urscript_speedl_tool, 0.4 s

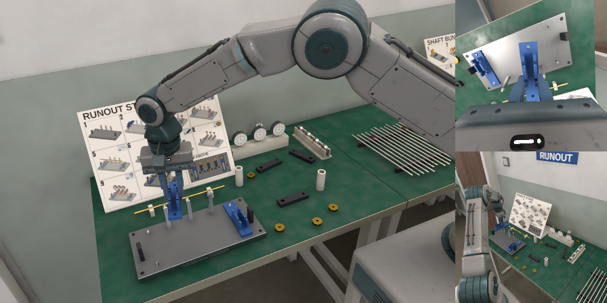R -159 504 611, -1 100 0, -99 -1 -14, 23. Base. Camera 668, -3 55 84, 100 6 0

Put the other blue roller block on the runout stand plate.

speedl(in_tool([0.082, 0.150, 0.083, -0.01, 0.00, -0.54]), a=5)
rq_move(255)
set_base([0.000, 0.000, 0.000])
